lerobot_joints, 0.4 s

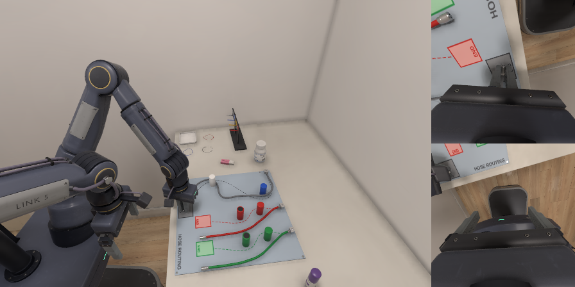R joints -45 26 6 106 -17 66 60, 306 40 181, 0 0 -100, 0 -100 0, 110. L joints 14 30 13 116 -43 42 -72, 406 231 16, 0 0 -100, -97 24 0, 10. Torso joints 424. Camera 576 -258 713, -7 78 -62, 100 5 -4
{"right_j1.pos": -44.9, "right_j2.pos": 25.8, "right_j3.pos": 6.5, "right_j4.pos": 105.5, "right_j5.pos": -16.8, "right_j6.pos": 65.8, "right_j7.pos": 60.4, "right_grip.pos": 100, "left_j1.pos": 13.9, "left_j2.pos": 30.3, "left_j3.pos": 13.5, "left_j4.pos": 115.8, "left_j5.pos": -42.7, "left_j6.pos": 41.8, "left_j7.pos": -71.8, "left_grip.pos": 9, "t1.pos": 424.0}

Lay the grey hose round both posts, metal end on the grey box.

{"right_j1.pos": -44.9, "right_j2.pos": 25.8, "right_j3.pos": 6.5, "right_j4.pos": 105.5, "right_j5.pos": -16.8, "right_j6.pos": 65.8, "right_j7.pos": 60.4, "right_grip.pos": 100, "left_j1.pos": 13.6, "left_j2.pos": 30.9, "left_j3.pos": 13.4, "left_j4.pos": 115.7, "left_j5.pos": -42.9, "left_j6.pos": 41.6, "left_j7.pos": -71.4, "left_grip.pos": 36, "t1.pos": 424.0}
